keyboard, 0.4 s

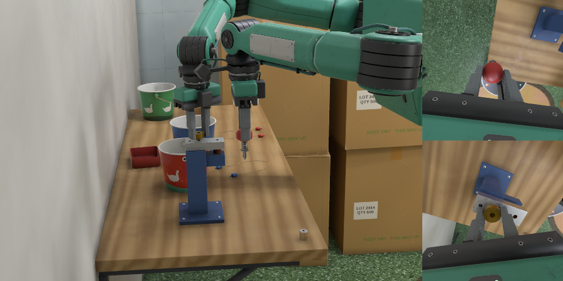R -47 508 1615, 0 100 -1, 83 0 56, 28. L 59 443 1404, 0 100 0, -5 0 100, 34. Base. Camera 734, -1 31 95, 100 3 0

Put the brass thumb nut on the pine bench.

R> a1 q44 x28 L> x10
